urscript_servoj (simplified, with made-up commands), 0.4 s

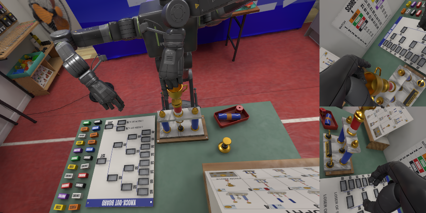R joints 118 73 -111 112 108 -56 -14, 422 -270 1132, 0 1 -100, 64 77 1, 38, tips 15 20 124, 23 73 125, 6 73 125, -10 40 66, -21 39 59. L joints 128 20 -103 98 101 -70 58, 435 -10 1235, -13 5 -99, -93 34 14, 72, tips 15 12 123, 15 -106 124, 6 -44 74, -10 -40 66, -22 -39 59. Torso joints 380. Base. Camera 831 22 1641, -59 -15 -80, 0 98 -18
right: servoj([2.0674, 1.2705, -1.9348, 1.9615, 1.8902, -0.9828, -0.2435])
right: rq_move(154)
right: set_thumb([0.015, 0.020, 0.124])
right: set_index([0.023, 0.073, 0.125])
right: set_middle([0.006, 0.073, 0.125])
right: set_ring([-0.010, 0.040, 0.066])
right: set_little([-0.021, 0.039, 0.059])
left: servoj([2.2349, 0.3452, -1.8060, 1.7118, 1.7614, -1.2192, 1.0141])
left: rq_move(64)
left: set_thumb([0.015, 0.012, 0.123])
left: set_index([0.015, -0.106, 0.124])
left: set_middle([0.006, -0.044, 0.074])
left: set_ring([-0.010, -0.040, 0.066])
left: set_little([-0.022, -0.039, 0.059])
set_torso([0.380])
set_base([0.000, 0.000, 0.0000])

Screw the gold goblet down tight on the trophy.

right: servoj([2.0677, 1.2700, -1.9345, 1.9619, 1.8900, -0.9827, -0.2426])
right: rq_move(155)
left: servoj([2.2728, 0.3438, -1.7753, 1.8257, 1.7640, -1.2329, 1.1327])
left: set_thumb([0.016, 0.012, 0.123])
left: set_little([-0.021, -0.039, 0.059])
